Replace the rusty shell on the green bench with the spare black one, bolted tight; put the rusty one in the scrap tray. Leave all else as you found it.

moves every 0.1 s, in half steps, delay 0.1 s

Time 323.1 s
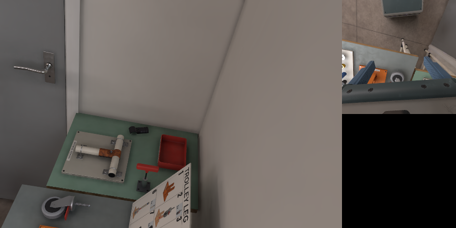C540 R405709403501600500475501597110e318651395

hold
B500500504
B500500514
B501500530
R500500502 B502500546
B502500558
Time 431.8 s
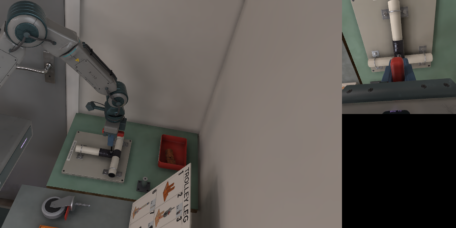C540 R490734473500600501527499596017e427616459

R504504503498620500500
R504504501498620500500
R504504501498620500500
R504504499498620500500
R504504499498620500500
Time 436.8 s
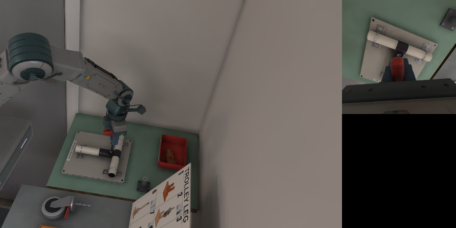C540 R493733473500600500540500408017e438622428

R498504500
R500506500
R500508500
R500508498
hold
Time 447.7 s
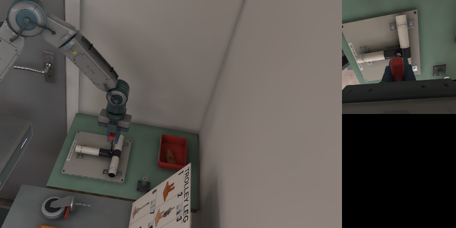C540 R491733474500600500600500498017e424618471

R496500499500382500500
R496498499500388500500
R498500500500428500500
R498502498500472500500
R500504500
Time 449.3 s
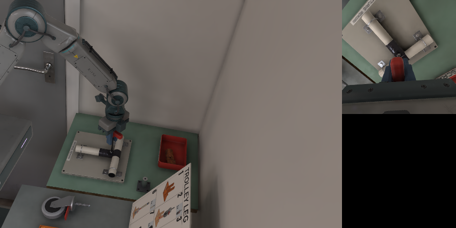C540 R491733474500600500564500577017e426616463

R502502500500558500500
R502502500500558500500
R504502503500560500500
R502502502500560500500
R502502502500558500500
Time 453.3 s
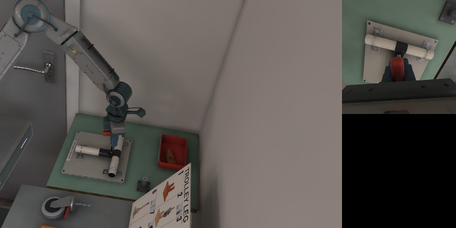C540 R492734474500600500529500404017e422625488

R500488500500476500500
R498488500500442500500
R498494502500410500500
R498498502500392500500
R497500504502390500500
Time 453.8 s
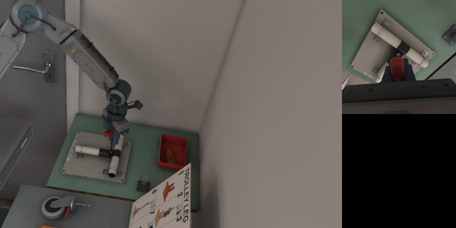C540 R492733474500600499570499429017e421623483

R498500502502390500500
R496500501502390500500
R496500499500388500500
R496500499500388500500e505490470
R496500499500388500500
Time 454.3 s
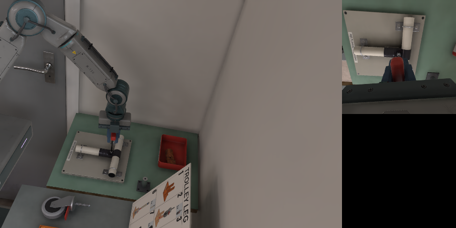C540 R491733474500600500598500520017e423618473

R496500499502388502500
R497498495502390502500
R497498495500390500500
R497500495500388500500
R499500496500388500500
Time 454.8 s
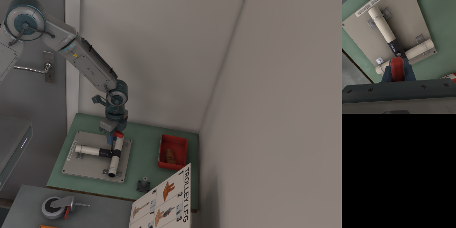C540 R490733473500600500537500593017e425616465

R501500496502388500500
R501500496502396500500
R500500498500432500500
R500502500
R498502500500496500500
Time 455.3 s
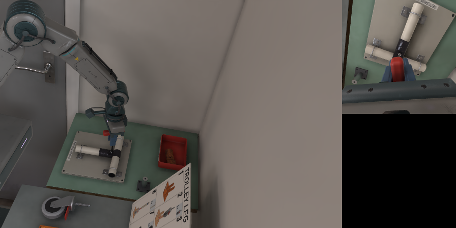C540 R491733473500600500460500591017e427615457

R498504500
R500506500
R500510500
hold
hold
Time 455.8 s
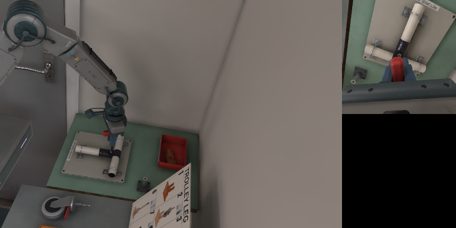C540 R490733472500600500459500591017e427616457

R502506500
R502502500500504500500
R500502502500524500500
R498502502500544500500
R498502502500556500500
R500502500500560500500
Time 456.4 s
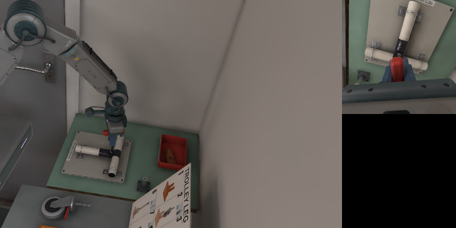C540 R490733473500600500479500598017e427616459

R502502502500560500500
R502502502500560500500e495504526
R500502502498560500500
R499502504498558500500
R500504502500558500500
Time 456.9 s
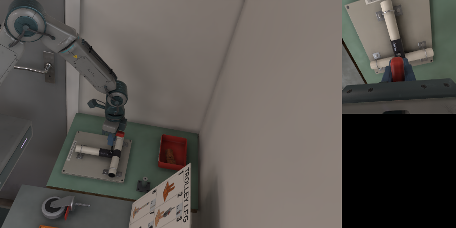C540 R490733473501600500526500597017e426616464

R500504500500558500500
R500504500500556502500
R502506500500550502500
R502508500500542500500
R500510500500532500500
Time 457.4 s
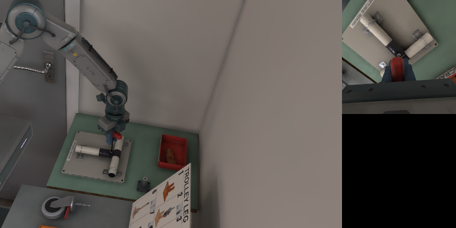C540 R491733474500600500568500573017e425617468

R500510500500518500500
hold
hold
R500506500
R500502500500504500500
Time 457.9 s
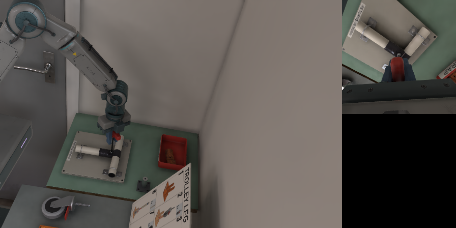C540 R491733474500600500579500562017e424617469

R500500500500524500500
R500502500500544500500
R500502500500556500500
R502502500500558500500
R502502500500558500500
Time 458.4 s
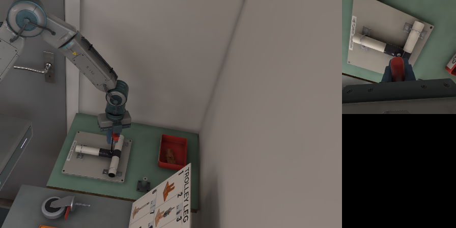C540 R491733474500600500596500529017e424618472

R504502503500558500500
R502502500500558500500
R500502500500558500500
R500502498500558500500
R502502498500558500500
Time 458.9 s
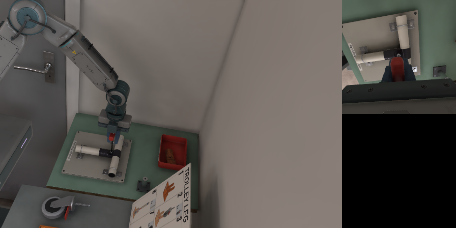C540 R491734474500600500599500483017e423619476

R504504499500556500500
R502504498498550500500
R502506500498540500500
R500508500500532500500
R500510500500518500500
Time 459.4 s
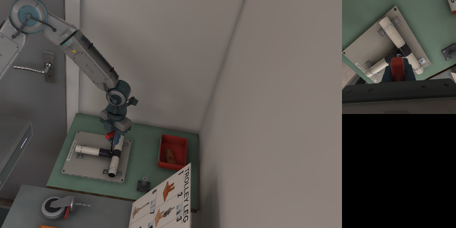C540 R492734474500600499582500443017e422621481

hold
hold
hold
R500494500
R500482500
R500482500
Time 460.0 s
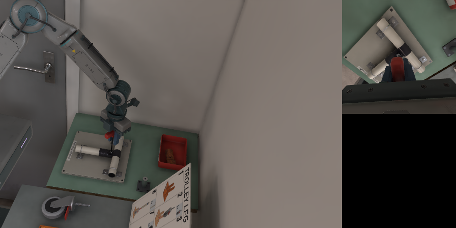C540 R492733474500600499579500438017e422622481

R500490498
hold
hold
R498504500502472500500
R498510502502442500500
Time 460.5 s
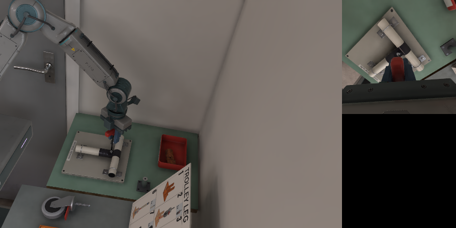C540 R492731474500600499579500439017e421621481

R498512502500428500500
R498510502500432500500
R498504500500456500500
hold
hold
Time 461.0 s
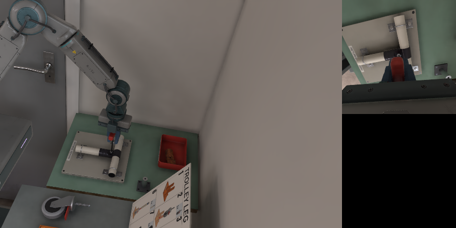C540 R492733474500600500599500485017e423619476

R500500502500500500500
hold
hold
R498502502500504500500
R500502500500522500500
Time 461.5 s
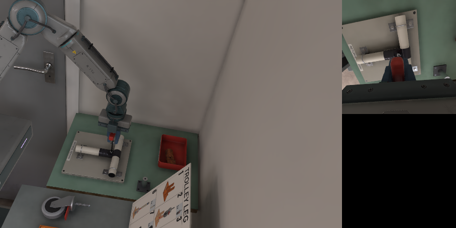C540 R492733474500600500599500486017e423619476

R501502496500544500500e498510522
R505500497500556500500
R504500499498558500500
R502502498498558500500
R500502498498560500500
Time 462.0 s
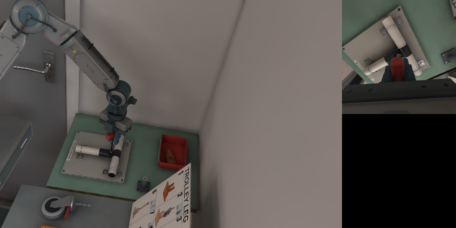C540 R492734474500600500585500447017e423621480

R499502496500560500500
R501500494500558500500
R503500494498558500500
R503502496498558500500
R502504498498554500500
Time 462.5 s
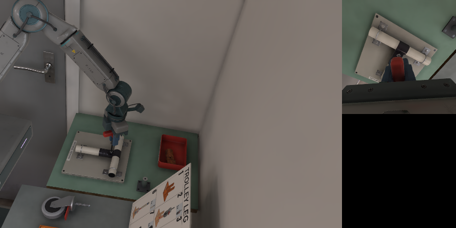C540 R492734474500600501547501412017e422624485

R500504498498548500500
R501504496498540500500
R501506496498532500500
R501504496498518500500
hold
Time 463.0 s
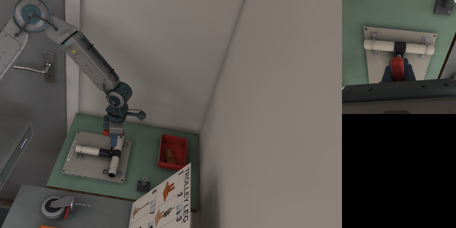C540 R492734474499600500511501401017e421627490

hold
R500502500498478498500
R498502500498460500500
R498502500500466500500
hold
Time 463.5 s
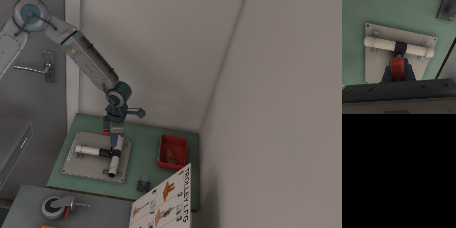C540 R492734474500600500526500404017e421626489

hold
hold
R500494500498490500500
R500488500498476500500
R500488502500442500500
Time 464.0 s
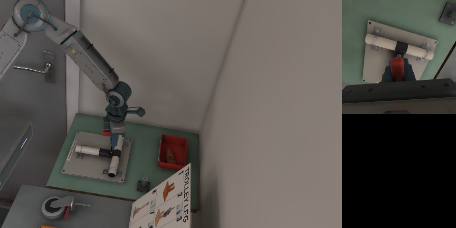C540 R492734474500600500533500406017e421625488

R498494502500408502500
R498498502500390502500
R497500504502388500500
R497500504502390500500
R496500499502390500500
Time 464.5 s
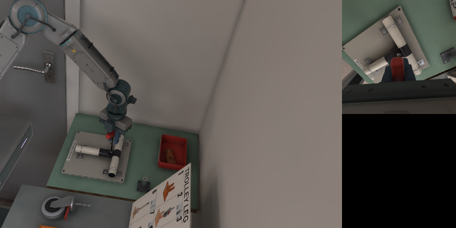C540 R492733474500600500592500461017e422621480

R496500499500388500500
R496500499500388500500e505490470
R496500499500388500500
R496498497502390500500
R497498495502390502500
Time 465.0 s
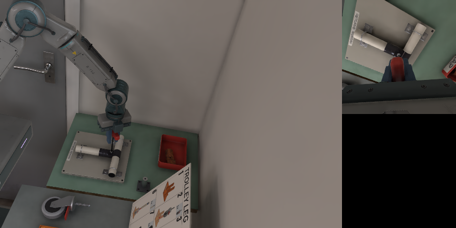C540 R491733474501600500583500556017e424617471

R497500495500388502500
R496500497500388500500
R497500495500388500500
R499498496502388500500
R501500496502396500500
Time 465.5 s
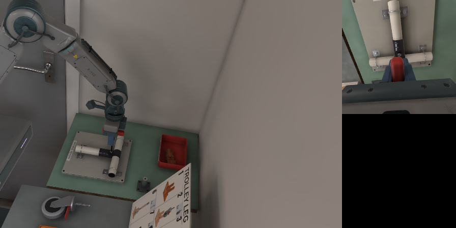C540 R490733473500600500498500600017e426616462

R500500498500434500500
R500502498500474500500
hold
R500504500500500500500
R500506500
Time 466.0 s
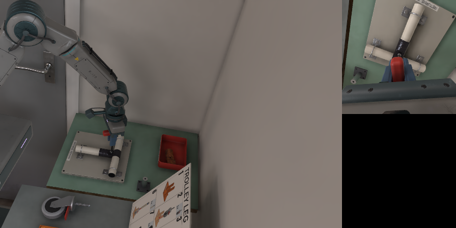C540 R490733472500600500460500591017e427615457

R500510500
R500510500
hold
R500510500500500500500
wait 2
R500506500
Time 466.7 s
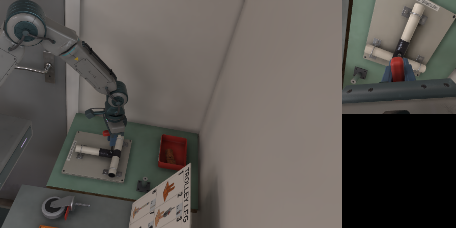C540 R490733473500600500459500591017e427616457

R500502500500504500500
R500500502500524500500
R498500502500544500500
R498502502500556500500
R500502500500560500500
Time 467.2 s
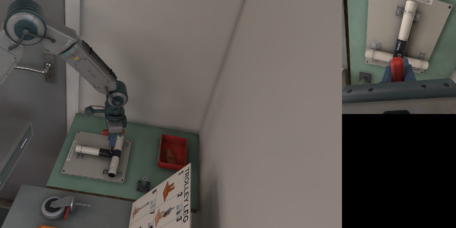C540 R490733473500600500484500599017e426616459

R502502500500560500500e496504524
R502502502500558500500
R499502504500558500500
R499502504500558500500
R500502502500558502500
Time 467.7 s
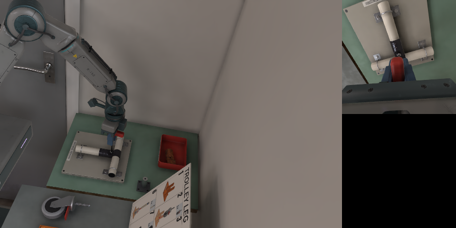C540 R490733473501600500531500595017e425616464

R500502500500558502500
R502504500500554500500
R502504500500550500500
R502508500500542500500
R502510500500532500500
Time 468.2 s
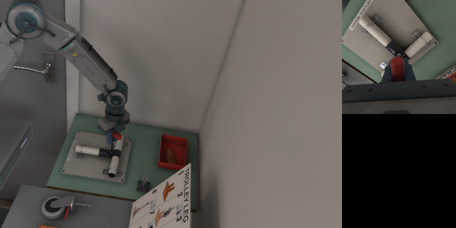C540 R491733474500600500572500570017e425617468

R500510500500518500500
hold
hold
R500506500
R500502502500502500500
R500502500500522500500
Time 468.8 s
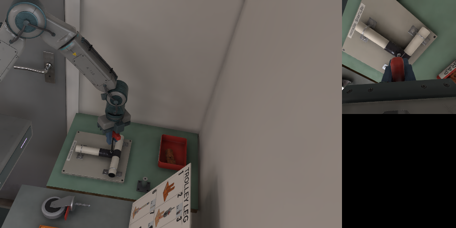C540 R491733474500600500579500561017e424617469

R500502500500544500500
R500502498500556500500
R502502500500558500500
R502502500500558502500
R502502502500558502500
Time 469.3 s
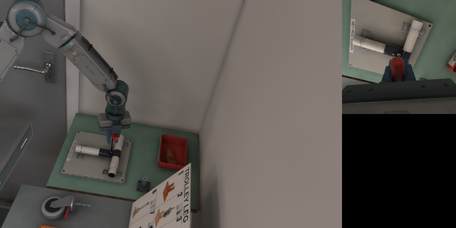C540 R491733474501600500596499529017e424618472

R502502500498558500500
R500502500498558500500
R502502498500558500500
R504502499500558500500
R504502499500554500500
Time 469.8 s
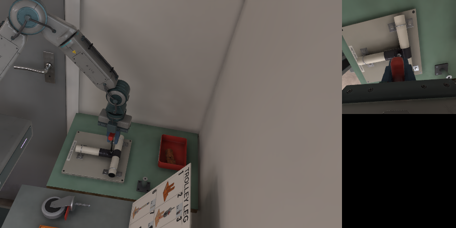C540 R491733474500600500597500477017e423620477

R502504500500550500500
R500506500500540498500
R500508500500532498500
R500506498498518500500
hold
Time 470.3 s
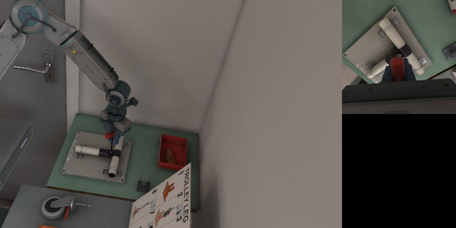C540 R492734474501600501579500439017e422622481

hold
hold
R500494498
R500482498
R500482498e489496502
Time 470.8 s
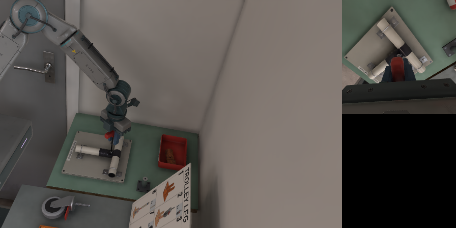C540 R492733474500600500579500438017e422622481

R500490500
R500498500
hold
hold
hold
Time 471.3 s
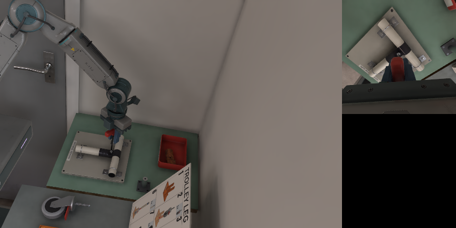C540 R492731474500600500579500438017e421621482

R498506502500470500500
R496512501502442500500
R498512500502428500500
R500508500500432500500
R498504500500456500500
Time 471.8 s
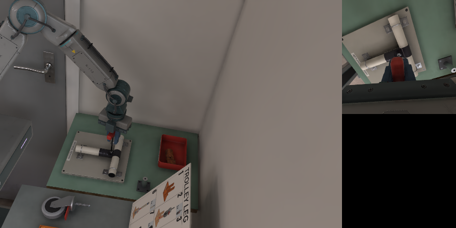C540 R491733474500600500596500473017e422620478

R498500500
hold
R500500500500500500500
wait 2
R500502500
R500502500500504500500
R500502500500524500500
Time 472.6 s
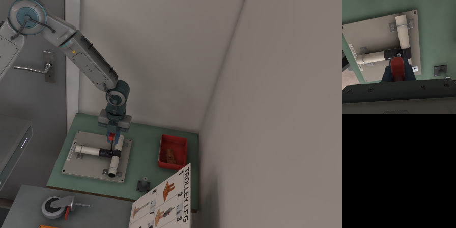C540 R491733474500600500599500486017e423620477

R500504498500544500500
R502504498500556500500
R504504499500560500500
R502504500500560500500
R500504500498560500500
